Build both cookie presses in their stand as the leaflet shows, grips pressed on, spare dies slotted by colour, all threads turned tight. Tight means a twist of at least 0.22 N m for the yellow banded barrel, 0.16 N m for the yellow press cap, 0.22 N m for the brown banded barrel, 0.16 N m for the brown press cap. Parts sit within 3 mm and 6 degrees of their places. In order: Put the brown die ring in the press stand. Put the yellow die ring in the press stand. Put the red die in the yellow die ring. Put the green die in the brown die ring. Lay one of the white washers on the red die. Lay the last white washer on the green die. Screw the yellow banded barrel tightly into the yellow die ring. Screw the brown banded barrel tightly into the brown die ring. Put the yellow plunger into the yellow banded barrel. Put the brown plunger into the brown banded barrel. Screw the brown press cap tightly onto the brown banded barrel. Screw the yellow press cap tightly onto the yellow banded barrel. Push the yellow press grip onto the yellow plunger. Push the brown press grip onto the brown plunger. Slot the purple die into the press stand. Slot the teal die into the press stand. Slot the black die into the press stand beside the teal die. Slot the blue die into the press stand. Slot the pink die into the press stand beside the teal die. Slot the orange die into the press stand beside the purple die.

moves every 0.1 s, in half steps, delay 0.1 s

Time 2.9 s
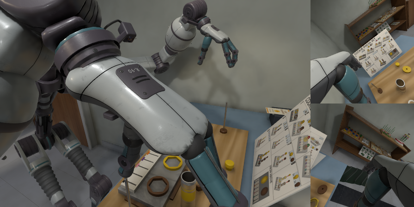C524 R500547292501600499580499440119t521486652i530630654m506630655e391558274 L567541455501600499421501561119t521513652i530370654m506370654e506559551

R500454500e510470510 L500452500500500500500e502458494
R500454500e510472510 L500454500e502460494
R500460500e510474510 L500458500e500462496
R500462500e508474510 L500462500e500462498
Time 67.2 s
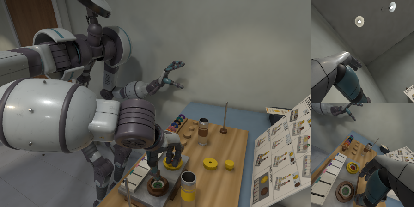C524 R503601358501600501561498579055t521520653i533596655m509596655e381524336 L538574520586501450503600508119t521514652i530370654m506370654e398623606

R525476487500464500500
R521484487500464502500
R523480485498466502500
R525480485498466502500
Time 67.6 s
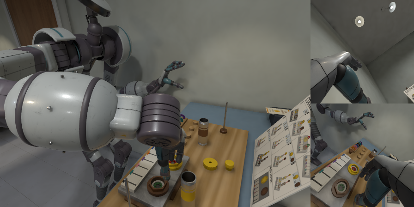C524 R507596355501600502539498592055t521520653i533596655m509596655e393523336 L538574520586501450503600508119t521514652i530370654m506370654e397622606

R525480485498464502500
R527482485498462502500e568492511
R527480485498462500500e568486513
R527482485500462502500
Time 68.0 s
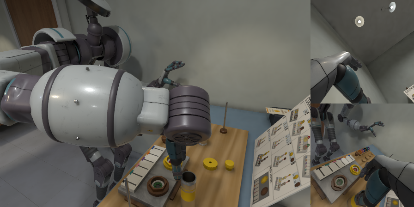C524 R512592352501600501514499599055t521520653i533596655m509596655e406522338 L538574520586501450503600508119t521514652i530370654m506370654e397623606

R527484483500464502500
R527494485498466502500
R518508489498476500500
R508524494498486500500
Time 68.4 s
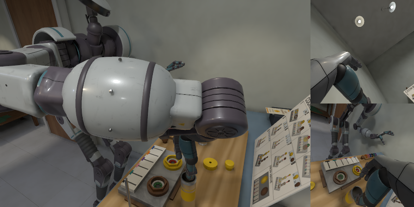C524 R518589348500600501488499599055t521520653i533596655m509596655e419521341 L538574520586501450503600508119t521514652i530370654m506370654e397622606

R500522496
R500508500498498500500
hold
hold
